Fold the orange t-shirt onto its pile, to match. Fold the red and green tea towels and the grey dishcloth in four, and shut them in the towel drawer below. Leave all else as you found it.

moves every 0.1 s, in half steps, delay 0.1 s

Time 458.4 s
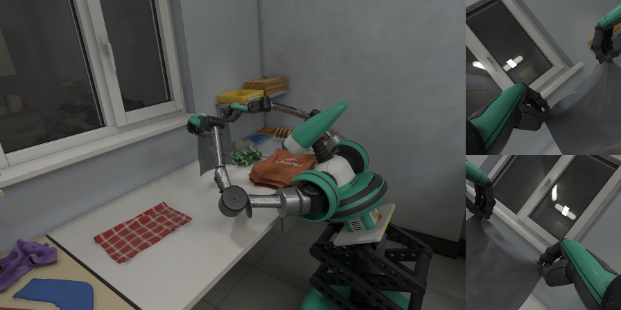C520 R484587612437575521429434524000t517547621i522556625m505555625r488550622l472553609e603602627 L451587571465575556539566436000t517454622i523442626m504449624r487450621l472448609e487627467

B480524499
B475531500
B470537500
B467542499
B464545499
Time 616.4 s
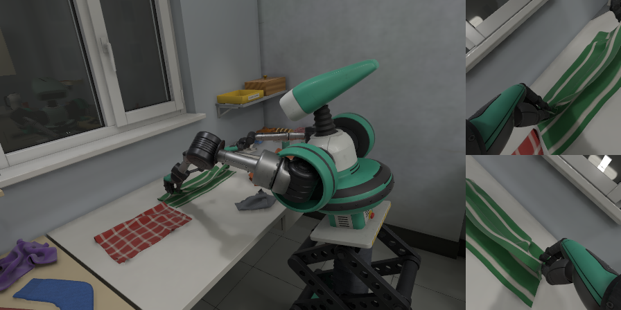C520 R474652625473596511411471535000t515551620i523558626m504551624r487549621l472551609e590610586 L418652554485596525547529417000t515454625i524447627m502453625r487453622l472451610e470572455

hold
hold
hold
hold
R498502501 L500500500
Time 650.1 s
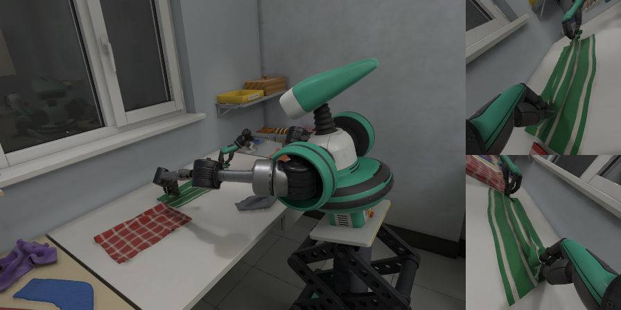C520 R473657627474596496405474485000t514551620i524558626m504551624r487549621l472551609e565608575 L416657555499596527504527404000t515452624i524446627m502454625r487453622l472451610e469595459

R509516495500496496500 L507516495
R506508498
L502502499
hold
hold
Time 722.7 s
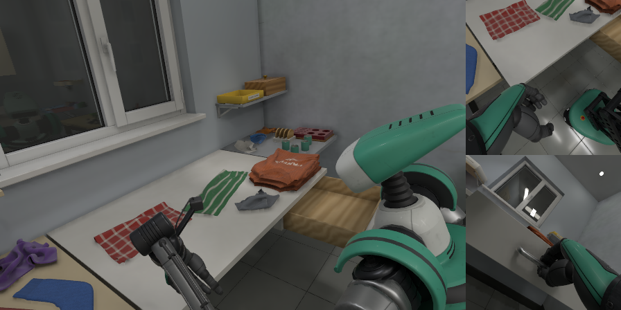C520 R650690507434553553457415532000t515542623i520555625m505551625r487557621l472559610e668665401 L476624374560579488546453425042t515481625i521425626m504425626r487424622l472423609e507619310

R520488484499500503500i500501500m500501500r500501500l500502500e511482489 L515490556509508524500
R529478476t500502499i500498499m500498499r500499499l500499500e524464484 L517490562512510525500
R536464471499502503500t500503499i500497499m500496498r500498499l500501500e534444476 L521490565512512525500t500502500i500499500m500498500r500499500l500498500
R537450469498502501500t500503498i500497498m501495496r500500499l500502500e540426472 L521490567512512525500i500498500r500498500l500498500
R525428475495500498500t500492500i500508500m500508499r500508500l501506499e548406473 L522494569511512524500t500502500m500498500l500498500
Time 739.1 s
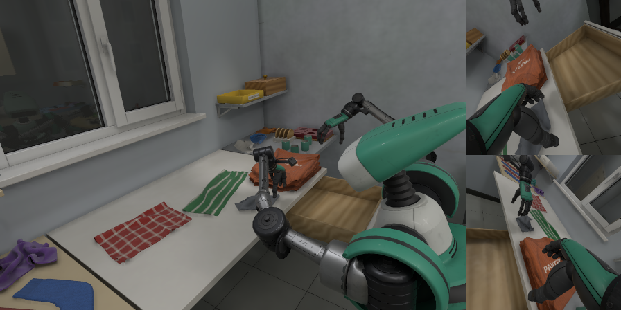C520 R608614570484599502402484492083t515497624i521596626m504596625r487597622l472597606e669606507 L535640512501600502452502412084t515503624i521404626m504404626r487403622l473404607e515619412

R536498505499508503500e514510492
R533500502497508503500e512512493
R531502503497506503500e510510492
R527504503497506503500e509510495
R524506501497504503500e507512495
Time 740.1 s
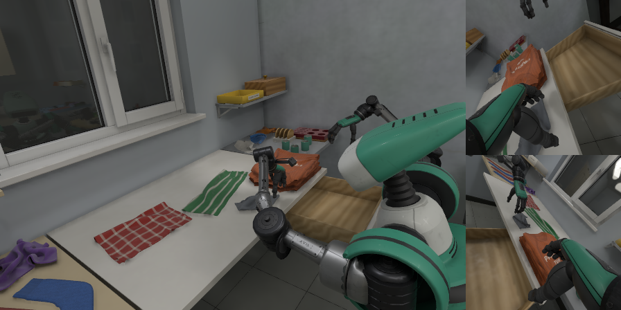C520 R619616571477597498403477501083t515497624i521596626m504596625r487597622l472597606e673613505 L534640512501600502452502412084t515503624i521404626m504404626r487403622l473404607e515619412

R495506498497498503500e500504500
R490502497497498503500e500496500
R486502497497496503500e500490500
R484498498499496503500e480522514 Le502498499
R481496496501496502500e475532518
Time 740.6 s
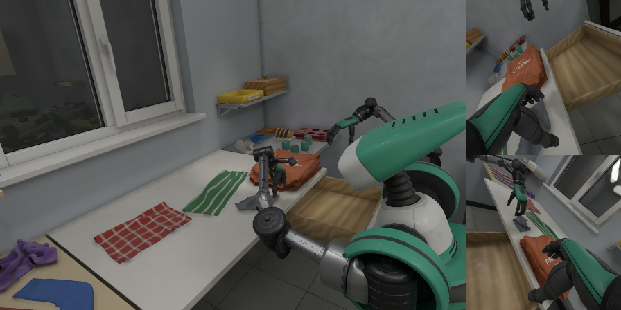C520 R617618571475597495403475500083t515497624i521596626m504596625r487597622l472597606e673613505 L534640512501600502452502412084t515503624i521404626m504404626r487403622l473404607e515618412

R473490496501494502500e468530523
R457486495502490499500e466516522
R454480492502490499500e467504521
R458472492504490499500e472494517
R469474493e481490512
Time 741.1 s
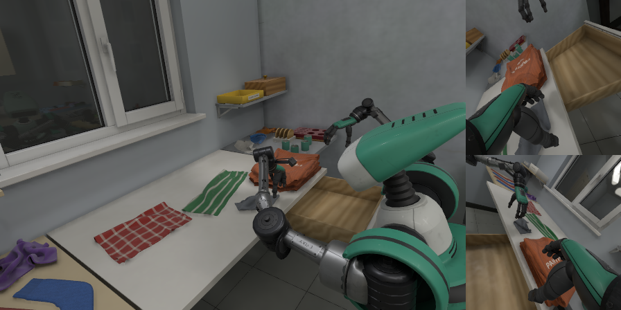C520 R610616570475597495404474494083t515497624i521596626m504596625r487597622l472597606e667616508 L534640513501600502452502412084t515503624i521404626m504404626r487403622l473404607e515619412

R481482495504496500500e490492506
R488486496503496501500e493494505
R488486496502496499500e491494504
R488488496502498499500e491496505
R490488495502498499500e495494504
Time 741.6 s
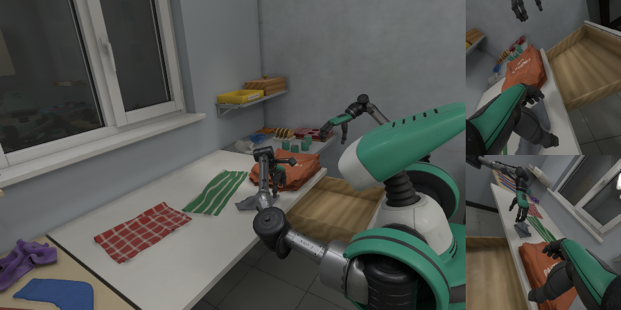C520 R606612569475597496404475491083t515497624i521596626m504596625r487597622l472597606e665614510 L535640512501600502452502412084t515503624i521404626m504404626r487403622l473404607e515619412

R492488497502498499500
R495490498
R497494497
R497496499502500499500
R497496499
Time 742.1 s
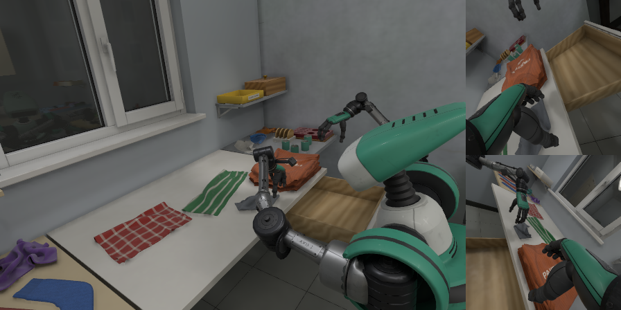C520 R605610568476597497404476489083t515497624i521596626m504596625r487597622l472597606e663614510 L535640512501600502452502412084t515503624i521404626m504404626r487403622l473404607e515619412

hold
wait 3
R502500499
R504500500
R507500502
R510502503
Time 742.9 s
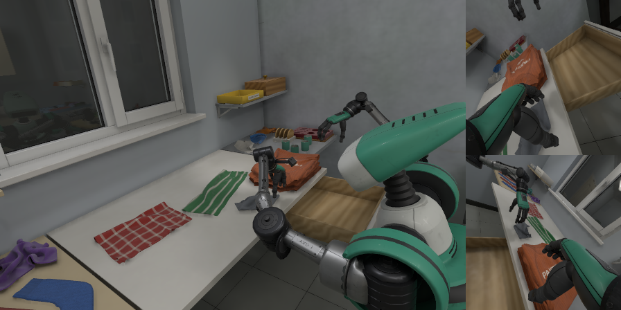C520 R605610568476597497404476489083t515497624i521596626m504596625r487597622l472597606e663614510 L535640512501600502452502412084t515503624i521404626m504404626r487403622l473404607e515619412

hold
hold
hold
R489502498500496500500
R471504498499494498500
R452508497500492496500
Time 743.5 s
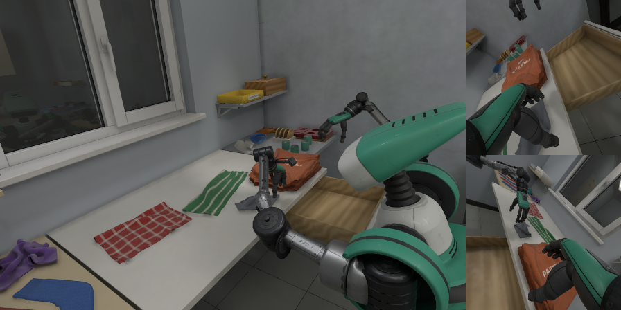C520 R605611568476597497404476488083t515497624i521596626m504596625r487597622l472597606e662614511 L535640512501600502452502412084t515503624i521404626m504404626r487403622l473404607e515619412

R437510497500490494500e459498516
R422514493502486493500e448496520
R413516491502484493500e441496519
R409520486502482493500
R410518483502482493500
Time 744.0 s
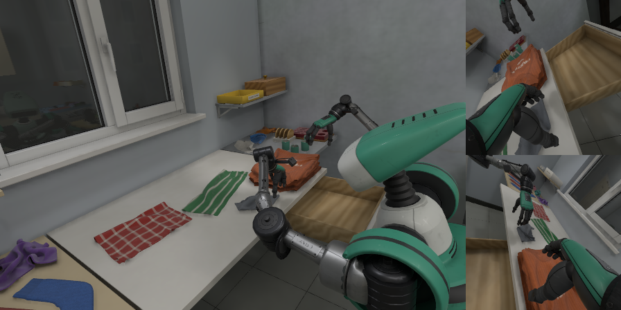C520 R586614567483598495404482477083t515497624i521596626m504596625r487597622l472597606e648613515 L534640512501600502452502412084t515503624i521404626m504404626r487403622l473404607e515619412

R413520480504482494500
R412520478505482496500
R414522477505480496500
R415522475505480496500
R416522470505480496500
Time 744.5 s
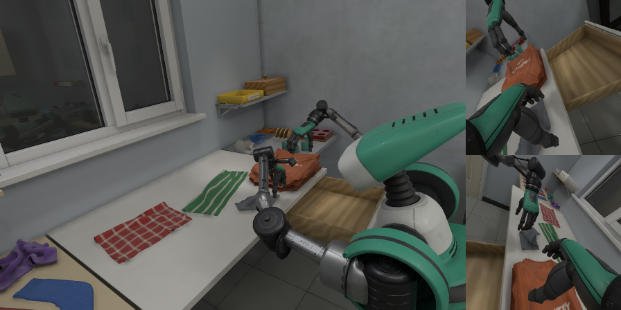C520 R564620561489599496409488460083t515497624i521596626m504596625r487597622l472597606e631613517 L535640512501600502452502412084t515503624i521404626m504404626r487403622l473404607e515619412

R415522468506480498500
R415522468506480498500
R419522467506480498500
R425520467506480498500
R437518469506482500500e453490490
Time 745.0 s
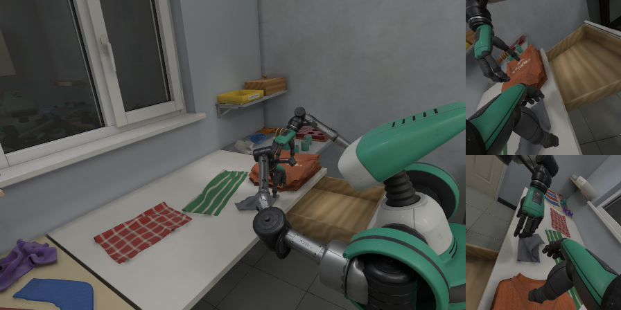C520 R542626553492600498418493444083t515497624i521596626m504596625r487597622l472597606e614612515 L534640512501600502452502412084t515503624i521404626m504404626r487403622l473404607e515619412

R452514476504486500500
R468510484503492501500
R484504491
R494500496502498499500
hold
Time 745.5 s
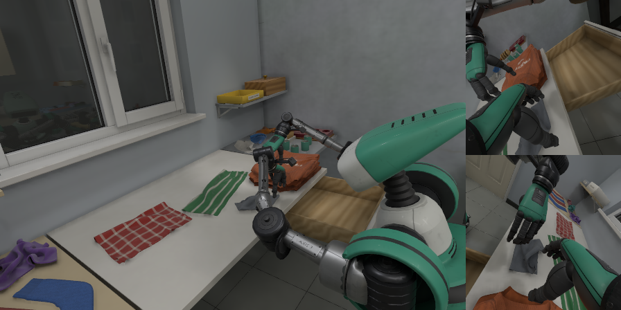C520 R533629549493600500423494436083t515497624i521596626m504596625r487597622l472597606e608611513 L534640512501600502452502412084t515503624i521404626m504404626r487403622l473404607e515619412

hold
hold
B501500500
B504500500
B508499500
B512499500
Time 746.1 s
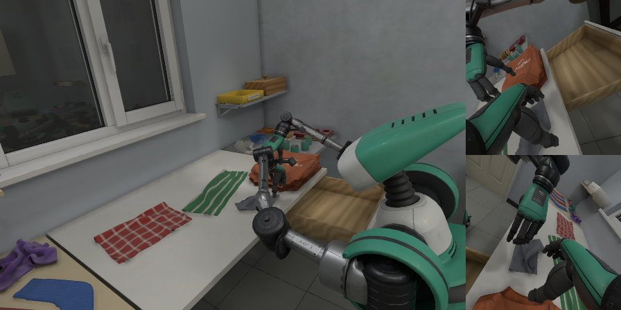C520 R532628549493600501423495436083t515497624i521596626m504596625r487597622l472597606e607611514 L534640513501600502452502412084t515503624i521404626m504404626r487403622l473404607e514619413

B515498500
B518498500
B521498501
B524498500
B526497500
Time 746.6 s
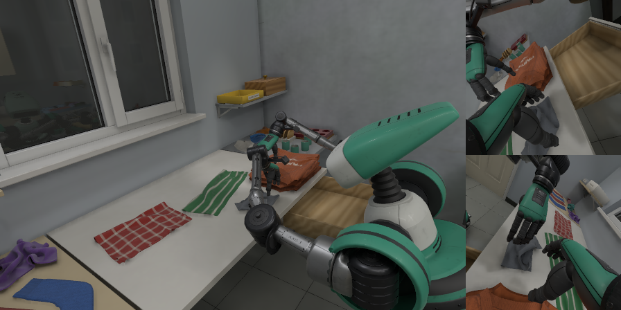C520 R526629555493600501423495436083t515497624i521596626m504596625r487597622l472597606e600611521 L527640519501600502452502412084t515503624i521404626m504404626r487403622l473404607e507619420

B529497500
B531497501
R500500500 B532497500
B534497500
B535497500
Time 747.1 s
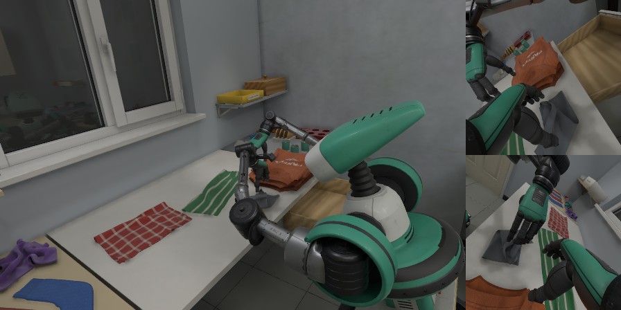C520 R514629566493600501423495436083t515497624i521596626m504596625r487597622l472597606e588611532 L516640530501600502452502412084t515503624i521404626m504404626r487403622l473404607e495619431

B536496501
B536496501
B537496500
B536496500
B536496500
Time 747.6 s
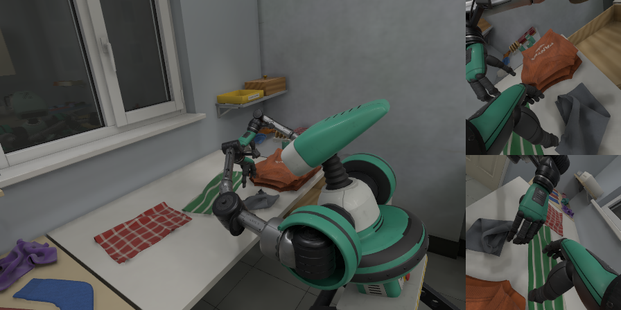C520 R501629579493600501423495436083t515497624i521596626m504596625r487597622l472597606e575611545 L502640543501600502452502412084t515503624i521404626m504404626r487403622l473404607e482619444

B535497500
B533497500
B531497501
B530497501
B528497500
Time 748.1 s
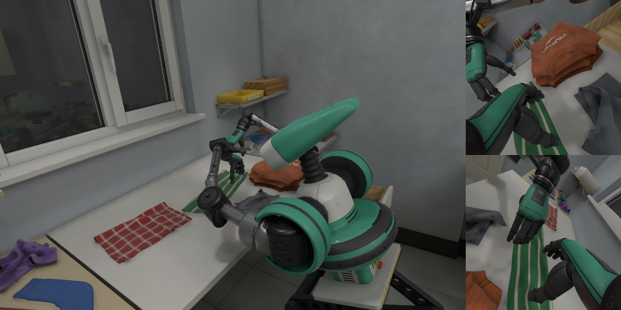C520 R488629591493600501424495436083t515497624i521596626m504596625r487597622l472597606e562611557 L490640555501600502453502412084t515503624i521404626m504404626r487403622l473404607e470619456

B526497500
B523498500
B520498500
B517498500
B514499500
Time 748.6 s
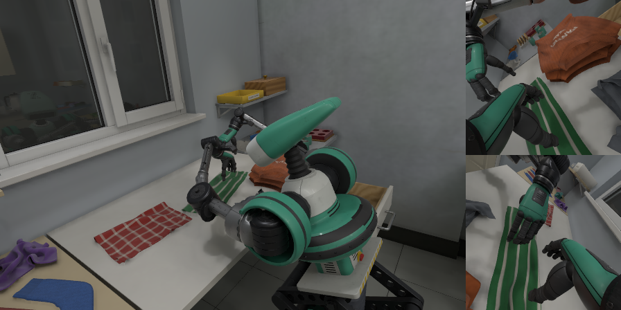C520 R479629600493600501424495436083t515497624i521596626m504596625r487597622l472597606e554611565 L481640564501600502453502412084t515503624i521404626m504404626r487403622l473404607e461619464

B510499500
B507499500
hold
hold
hold
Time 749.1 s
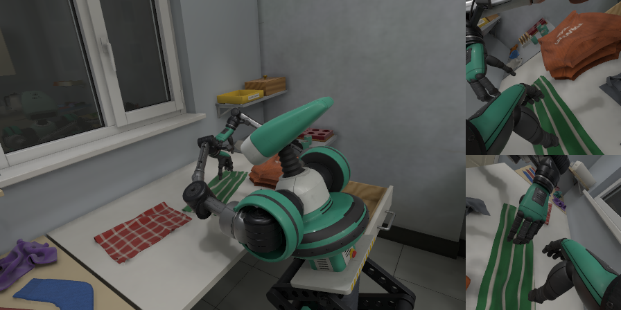C520 R476629603493600501424495436083t515497624i521596626m504596625r487597622l472597606e552611567 L478640566501600502453502412084t515503624i521404626m504404626r487403622l473404607e459619466

hold
hold
R494504496500498500500 L500502500
R489508487500494500500 L502506499e497496497
R479514478503492501500 L503512501500498500500e494494496
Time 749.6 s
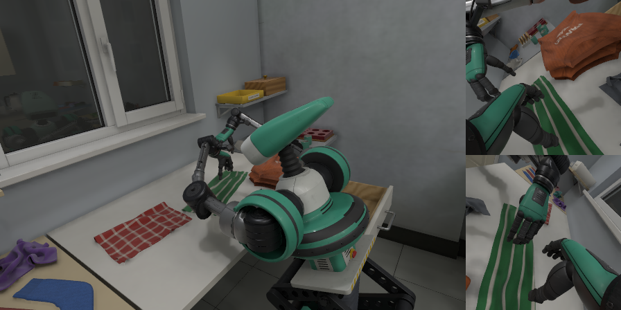C520 R476629602493600501424495435083t515497624i521596626m504596625r487597622l472597606e551611567 L478641566501600502453502412084t515503624i521404626m504404626r487403622l473404607e459619466

R472518472503490501500 L501514502e494496496
R468526467502486499500 L501518502500496500500e494500496
R465528464502484499500 L501520502e495500493
R464532462502484499500 L503522501500498500500e496502495
R465532460501484502500 L503522501500498500500e496502495
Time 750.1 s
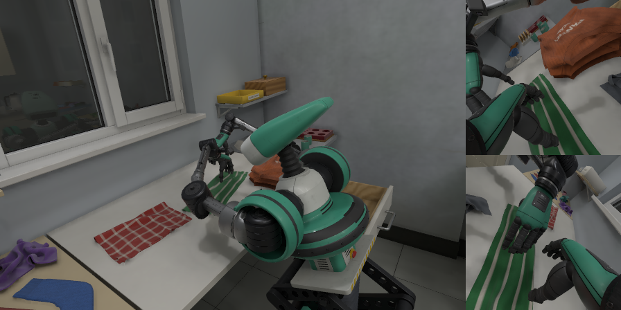C520 R468635594493600502432497427083t515497624i521596626m504596625r487597622l472597606e546615565 L478645567501600502455502411084t515503624i521404626m504404626r487403622l473404607e458618465

R467534459500482500500 L503522501e496500495
R466534457502482499500 L501518502500496500500e496498495
R466536455502482499500 L500518500e496500495
R470536456502484499500 L500520500e497502497
R476540464500486500500 L501522502e499506496
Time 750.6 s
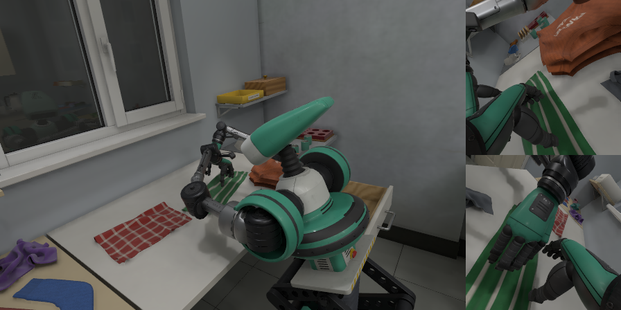C520 R459645583493600502445498417083t515497624i521596626m504596625r487597622l472597606e540619562 L479651567501600501457501410084t515503624i521404626m504404626r487403622l473404607e457618464

R483544472500490500500 L501524502e499508496
R491544482500494500500 L500524500
R496542489500496500500 L500522500
R499534496 L502518499
R499526498500498500500 L502514499
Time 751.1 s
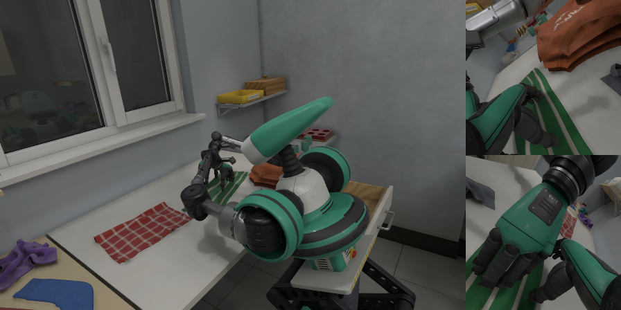C520 R456656578493600502451498413083t515497624i521596626m504596625r487597622l472597606e539624561 L479657568501600501457501410084t515503624i521404626m504404626r487403622l473404607e457621464

R502514499
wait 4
L500500500
hold
R500498500
hold
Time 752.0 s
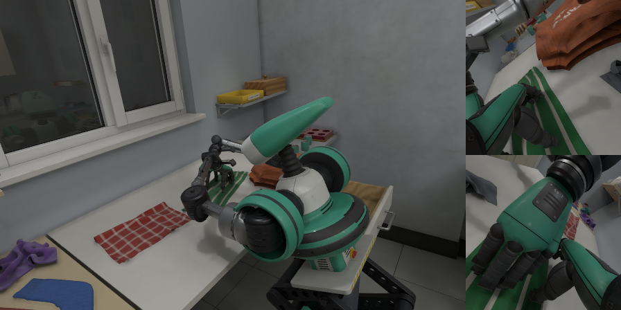C520 R456658578493600502451498413083t515497624i521596626m504596625r487597622l472597606e539625561 L479658568501600501457501410084t515503624i521404626m504404626r487403622l473404607e456621464

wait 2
R500500500 L502500499
R500504500 L502504499
R500506500 L500508500
R500508500 L499508498
R500506500 L500506500
R500506500 L500506500
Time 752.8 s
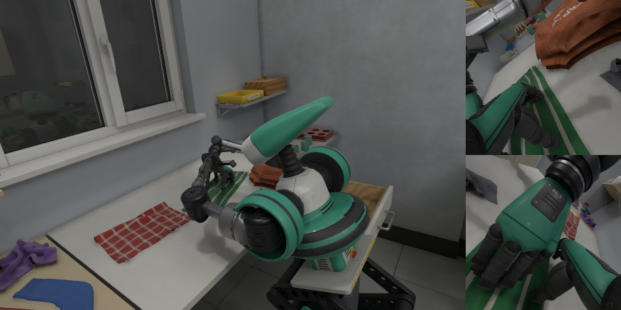C520 R456660578493600502451498413083t515497624i521596626m504596625r487597622l472597606e539626561 L479660567501600501457501410084t515503624i521404626m504404626r487403622l473404607e456622463

R500506500 L502508499
R499508498 L502508499
R499508498 L500508500
R500506500 L500508500
R500506500 L500508500
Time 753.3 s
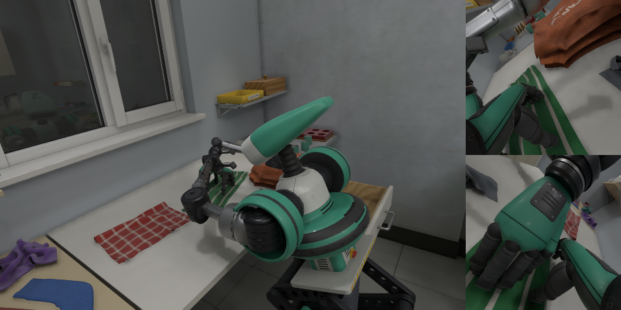C520 R455662578493600502451498413083t515497624i521596626m504596625r487597622l472597606e539627561 L479662568501600501457502410084t515503624i521404626m504404626r487403622l473404607e457623463

R500508500 L499508498
R498510501 L500510500i500499499m501500500
Rt501500500 Lt501499500
Li501499499m501500500
R501510502i500501499
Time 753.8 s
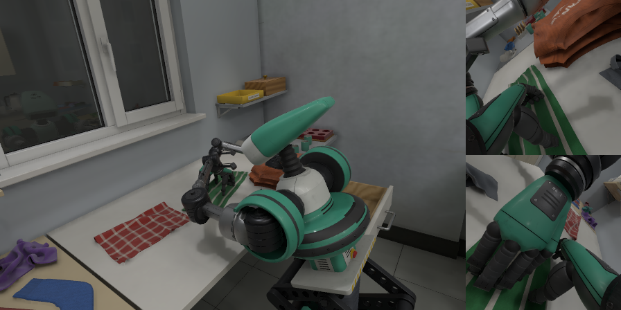C520 R455662578493600502451498413084t515497624i521596626m504596625r487597622l472597606e539627560 L479662568501600502457502410085t514503624i521404625m504404625r487403622l473404607e457624463

Rt501501500
hold
R501508502m500501500
Rt501502501 Lt502498500
hold
Ri499500501 Li499501501
Ri500500501 L500508500
Lt502498501
